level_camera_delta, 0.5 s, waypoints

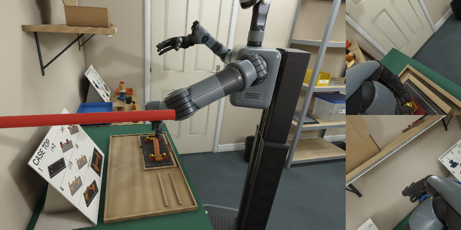R -22 110 1179, -51 40 -77, -82 5 57, 96, tips 17 -13 122, 29 106 123, 6 107 125, -18 107 121. L -56 566 1063, 0 100 -2, -5 -2 -100, 6, tips 18 -35 123, 24 -58 125, 6 -58 124, -13 -40 63. Base. Camera 1440, 2 38 92, 100 -5 0

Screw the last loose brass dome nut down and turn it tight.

R498500501500500500500 L497503500500603498494t499493498i500504499m500504498r500500500 B500500500
